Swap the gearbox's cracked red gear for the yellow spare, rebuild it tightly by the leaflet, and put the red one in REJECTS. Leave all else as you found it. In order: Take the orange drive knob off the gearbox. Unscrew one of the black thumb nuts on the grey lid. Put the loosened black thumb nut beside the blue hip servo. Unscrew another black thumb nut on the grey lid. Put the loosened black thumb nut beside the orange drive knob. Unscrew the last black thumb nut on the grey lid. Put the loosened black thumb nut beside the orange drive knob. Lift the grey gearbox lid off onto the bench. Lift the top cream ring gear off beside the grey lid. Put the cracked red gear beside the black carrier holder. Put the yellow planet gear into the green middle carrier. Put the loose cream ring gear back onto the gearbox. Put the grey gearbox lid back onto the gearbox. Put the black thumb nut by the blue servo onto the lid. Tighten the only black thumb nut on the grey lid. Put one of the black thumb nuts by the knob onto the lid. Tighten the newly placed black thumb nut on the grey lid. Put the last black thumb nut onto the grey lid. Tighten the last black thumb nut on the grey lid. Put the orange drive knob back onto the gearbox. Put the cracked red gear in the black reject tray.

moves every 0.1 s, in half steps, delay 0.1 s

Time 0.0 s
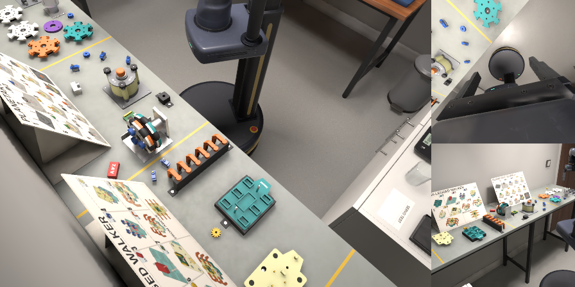C557 R407634520500600500473500596110e489558526

hold
B501504503
B503513511
R502500498 B505525521
B508537530
B510547538
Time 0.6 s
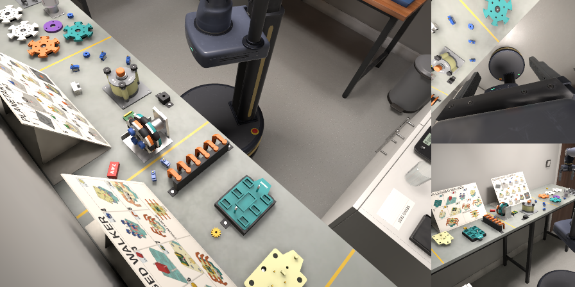C557 R408634508500600499469501595110e490558520

B510554544
B511560548
B511561550
B511559548
R501498504 B511556546
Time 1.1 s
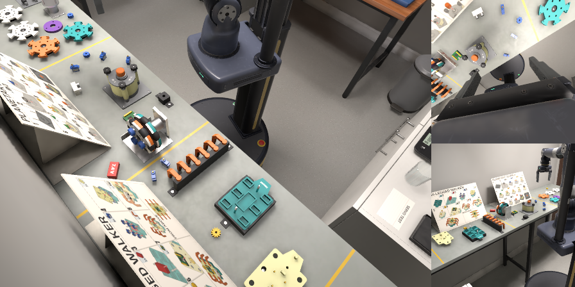C557 R418634456500600500453500588110e496558484

B510550541
B508540533
B506529524
B503517514
hold
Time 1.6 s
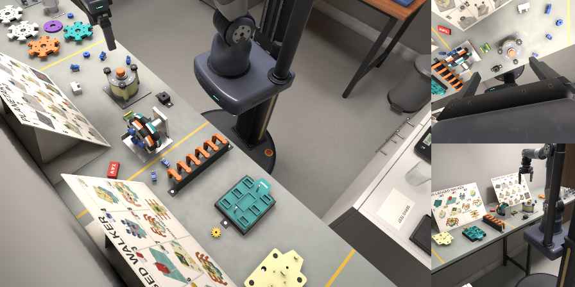C557 R431634420500600500442500581110e506558456

hold
hold
hold
R501504504500500500460
R500512508500500500460
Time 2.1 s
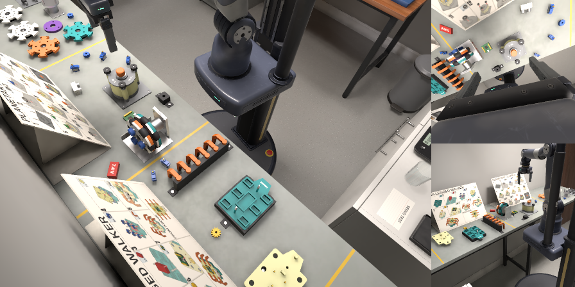C557 R432634420500600500442500581110e507558454

R499528515500500500460
R498544521500500500460
R497562527500500500460
R497576533500500500462
R497578535
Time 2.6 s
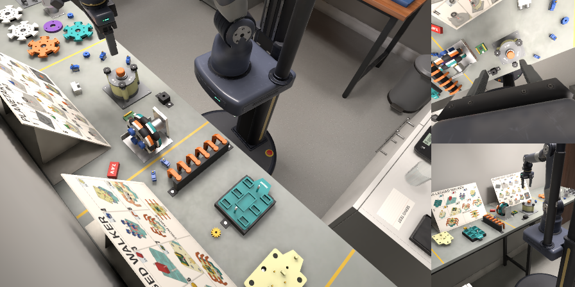C557 R431646425500600500442500581067e505558454

R499576533
R497566527
R498554521
R501540514
R501526506
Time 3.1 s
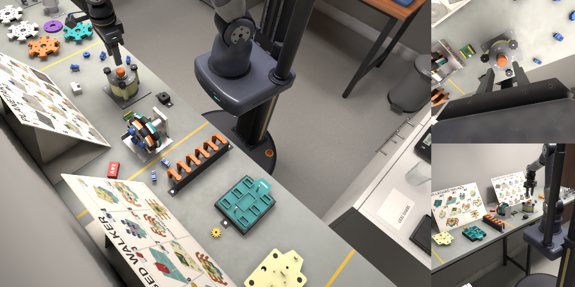C557 R430665432500600500442501581042e498560454

R500514502
R500506502
hold
R500500500
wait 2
R500504500
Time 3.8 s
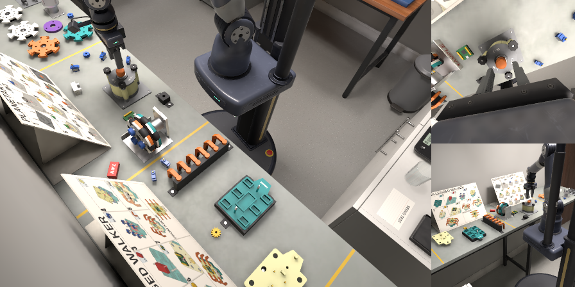C557 R430668433500600500442500581042e496561453

R502514500
R505528497
R509538494
R507538496
R502528500500500502500
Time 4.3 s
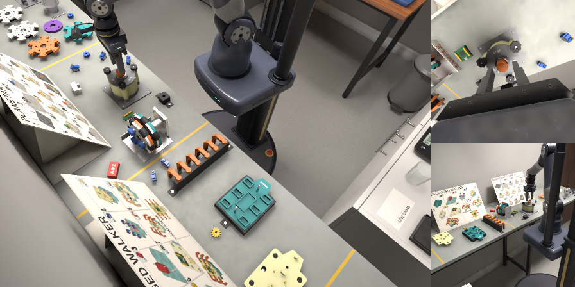C557 R431672432500600500442500581042e493562452

R500516502
R500506502
R500502500
hold
hold
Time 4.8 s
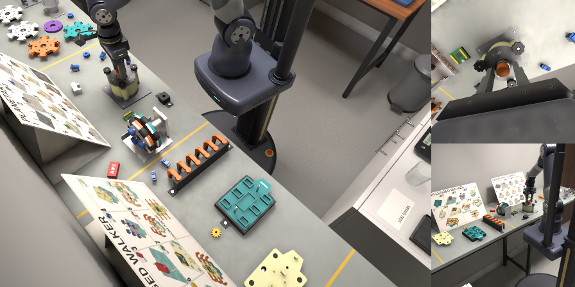C557 R431678432500600500442500581042e491563451

R500500502500500500460
R500500502500500500460
R500498502500500500462
hold
hold
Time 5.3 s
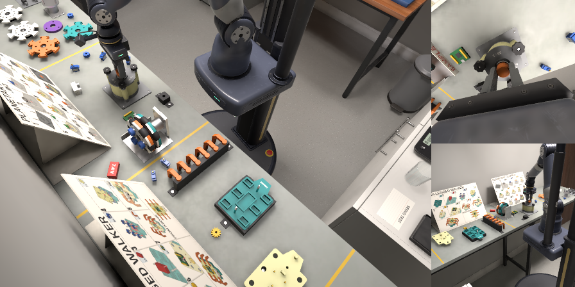C557 R431678432500600500442500581027e491563451

hold
hold
R500492500
R502486500
R502480500
R500472500
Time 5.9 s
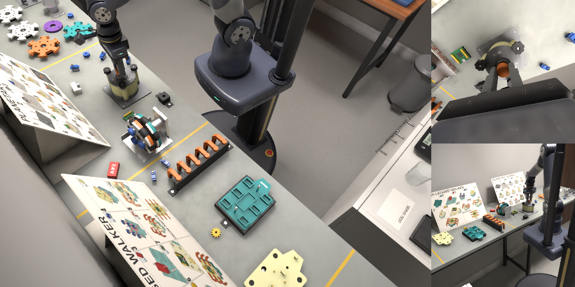C557 R431676432500600500442500581027e491562451

R495472495
R485474485
R464486467500498500500
R449502449500496500500
R437514435500494500500
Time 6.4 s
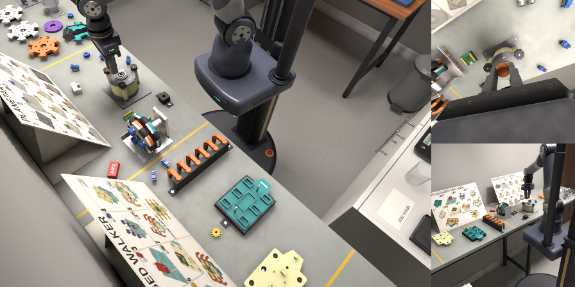C557 R426671426500600500441499581027e492563450

R430520429500492500500
R433526432498492500500
R443530442
R464538463498498500500
R482548481
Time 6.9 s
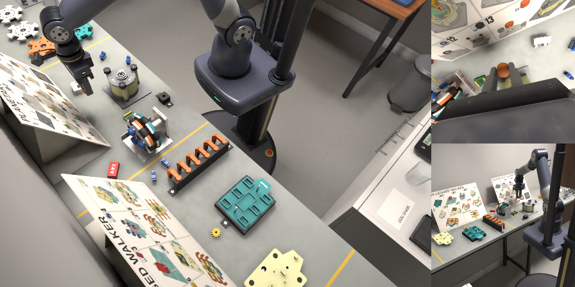C557 R409677409500600500437500577027e475574440

R492564493
R498574498500500502500
R502568502
R502552502
R500534502
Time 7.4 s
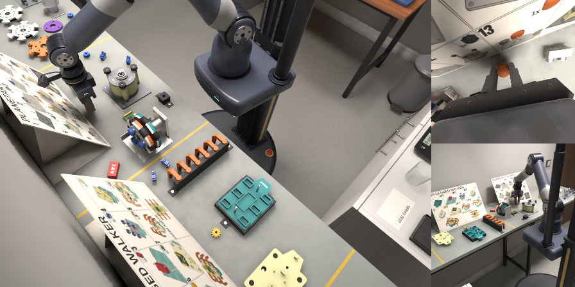C557 R407695407500600500436500577027e466582435

R500524502
R502512502
R502506502
R502508502
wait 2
R502504502
R502500502500500500515
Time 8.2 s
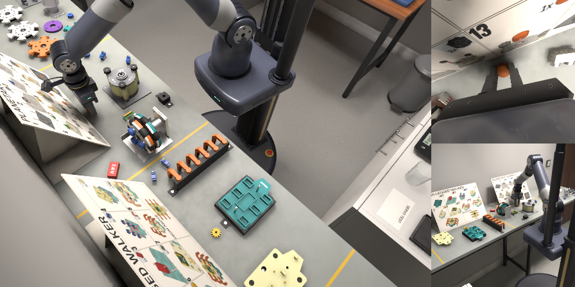C557 R407699407500600500436500577027e464585434

hold
R502498502
hold
R500496502
R500490502
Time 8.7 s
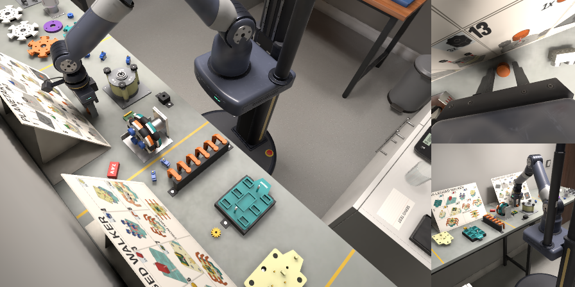C557 R407699407500600500436499577042e464584434

R500482502
R502470502
R502460502
R500454500
R500454500
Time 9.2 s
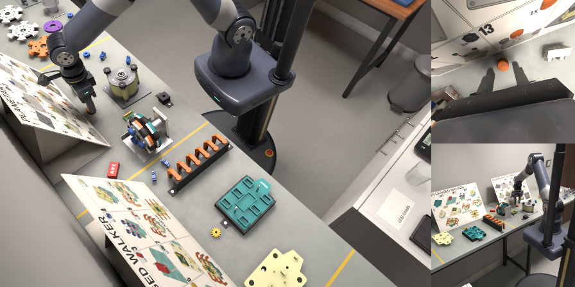C557 R407692407500600500436499577042e466582435

R500454502
R503456504500500500494
R508456509500506500500
R515456515500518500500
R528464527500546500500
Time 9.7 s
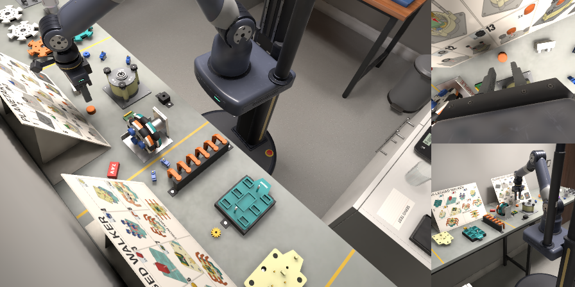C557 R408680408499600500439499579036e472576438

R536474537500574500500
R542480542498594500500
R541482540498602500500
R541484540500604500500
R539486541500604498500
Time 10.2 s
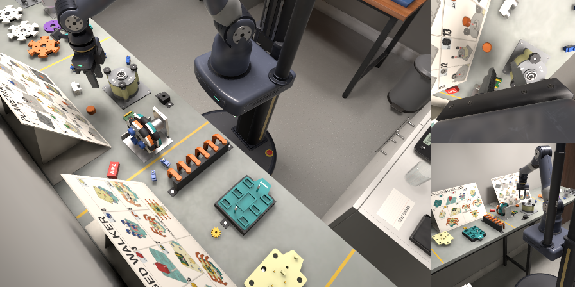C557 R418673418499600500514500599036e482568444

R539488541500606500500
R539488539500606500500
R541488538500604500500
R539490541500604500500
R541492540500604500500
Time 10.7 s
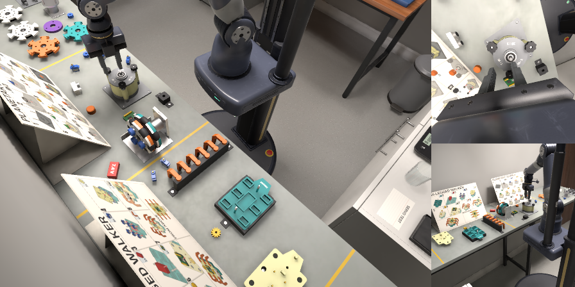C557 R429670429500600500591500542036e492562451

R539494541500600500500
R541498540500586500500
R539504539500564500500
R526512527500536500500
R515518515500516500500
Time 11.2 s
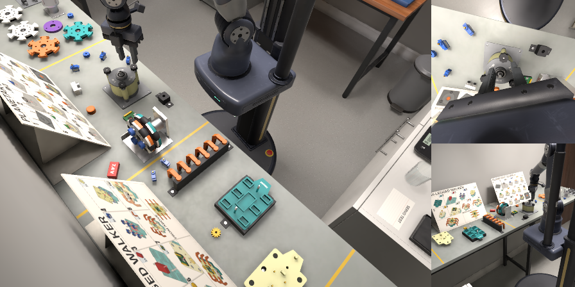C557 R439670439499600500594501466036e502559456

R506516507
R503510504
R500504500
hold
hold
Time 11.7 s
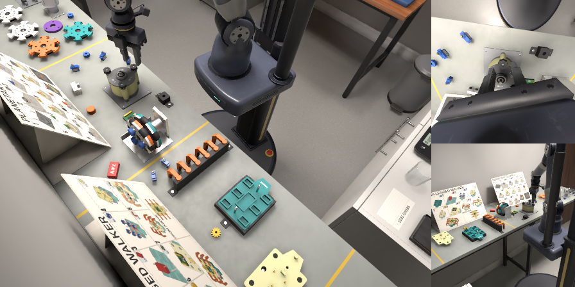C557 R440673441500600500593500462036e502559456

hold
R500504502
R500510502500502500500
R500522502500506498500
R500530502500508498500
R500528500
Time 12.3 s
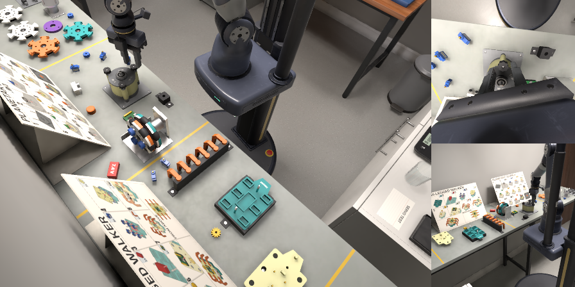C557 R440676441500600500592500460036e499559456

R500520500
R502512502
R500506502
R500502500
hold
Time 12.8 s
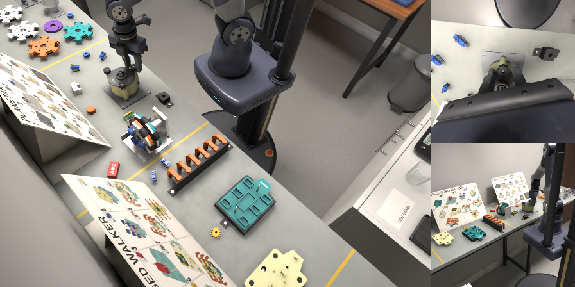C557 R440681441500600500591500459036e496561455

R500500500500500502464
hold
R500498502500500500500
hold
hold
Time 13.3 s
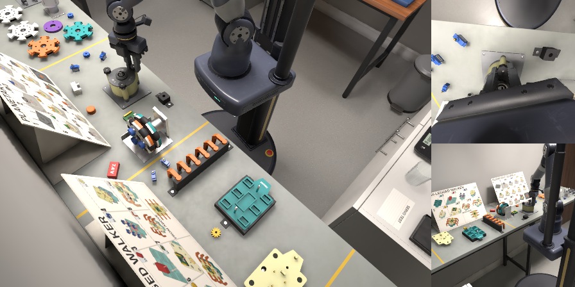C557 R440681441500600500591500459022e496561455

hold
R500498502500494500500
R500498502500456500500
R500498502500416500500
R500498502500400500500
